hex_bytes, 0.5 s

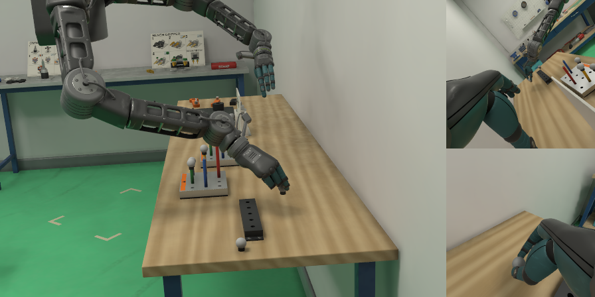R 124 506 1448, 48 83 28, 50 0 -86, 7, tips 15 32 124, 15 65 125, 7 43 65, -10 41 57. L 119 342 1937, 8 93 -35, 3 34 94, 96, tips 15 12 123, 21 -106 124, 4 -106 125, -13 -107 122. Camera 585, -2 27 96, 100 6 0

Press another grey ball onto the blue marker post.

7802C85598F17F96B2FFF81287F7A68237937AD80080D7F47FF81E7ED801800800800800800000800800800800800800800800800800800800
